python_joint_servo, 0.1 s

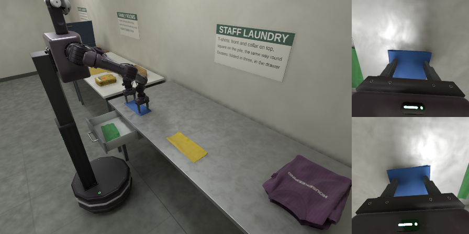R joints 60 16 -101 60 -59 -15 41, 479 -91 822, -1 0 -100, -100 -4 1, 70. L joints 61 24 -102 67 -57 -15 43, 472 142 823, 0 0 -100, 100 3 0, 71. Torso joints 901. Base. Camera -159 -1478 1693, 49 69 -54, 80 -59 -4
right.servo_j([1.052, 0.271, -1.762, 1.047, -1.033, -0.269, 0.709])
right.gripper.move(0.070)
left.servo_j([1.066, 0.420, -1.787, 1.168, -1.000, -0.262, 0.756])
left.gripper.move(0.071)
torso.move(0.901)
base.move(0.000, 0.000, 0.000)

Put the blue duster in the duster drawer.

right.servo_j([1.048, 0.265, -1.764, 1.035, -1.027, -0.266, 0.704])
left.servo_j([1.062, 0.417, -1.788, 1.162, -0.996, -0.261, 0.753])
